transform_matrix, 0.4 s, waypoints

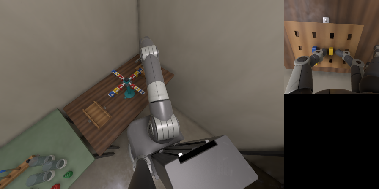R 766 -200 90, -4 -1 -100, 88 47 -4, 26, tips 0 -26 176, 30 124 157, 0 23 178, -30 125 157. Base. Camera 3 133 869, 47 -18 -86, -36 -93 0
matrix: -0.469 0.882 -0.037 0.766 0.883 0.469 -0.014 -0.200 0.005 -0.040 -0.999 0.090; gripper: 0.026; thumb: 0.000 -0.026 0.176; index: 0.030 0.124 0.157; middle: 0.000 0.023 0.178; ring: -0.030 0.125 0.157
base: 0.000 0.000 0.000

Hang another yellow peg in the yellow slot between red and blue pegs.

matrix: -0.469 0.883 -0.038 0.765 0.883 0.468 -0.015 -0.201 0.004 -0.040 -0.999 0.088; gripper: 0.018; thumb: 0.000 -0.021 0.176; middle: 0.000 0.019 0.178
